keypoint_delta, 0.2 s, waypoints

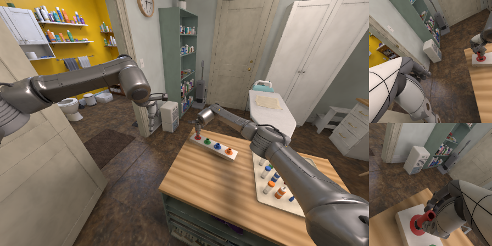R 101 575 707, 0 100 1, -1 -1 100, 18, tips 16 33 134, 26 67 135, 6 67 135, -11 46 60. L -142 325 482, 0 100 0, 8 0 -100, 104, tips 9 10 133, 25 -112 135, 6 -113 135, -11 -113 131. Base. Camera 662, 0 57 82, 100 0 0

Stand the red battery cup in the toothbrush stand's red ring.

R500504500499501517499501486t498513496i499494498m501493498r500500500 L501500500500500499500499499 B500500500
